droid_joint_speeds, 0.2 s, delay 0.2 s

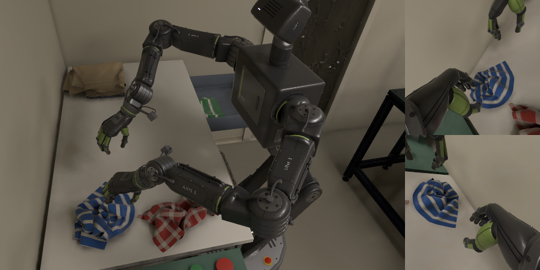R joints 97 37 -112 103 47 -47 67, 557 -101 954, 13 0 -99, 93 36 12, 45, tips 15 18 125, 21 77 125, 4 78 125, -13 79 122, -28 80 109. L joints 83 47 -92 99 63 -43 26, 564 135 962, 13 -4 -99, -80 58 -13, 42, tips 15 -20 124, 21 -76 125, 4 -77 125, -13 -78 122, -28 -80 109. Torso joints 449. Base. Camera 584 754 1759, -29 -69 -66, -94 34 6

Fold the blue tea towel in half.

[-0.14, -0.27, -0.09, -0.54, 0.49, 0.42, -0.65, 0.56, 0.000, -0.008, 0.000, 0.000, 0.000, 0.000, 0.000, -0.006, 0.000, 0.000, -0.005, 0.000, 0.000, -0.005, 0.000, -0.18, -0.16, 0.07, -0.55, 0.99, 0.03, -1.51, 0.62, 0.001, -0.005, 0.000, 0.000, 0.000, 0.000, 0.000, 0.000, 0.000, 0.000, 0.000, 0.000, 0.000, 0.009, 0.000, 0.003, 0.000, 0.000, 0.00]
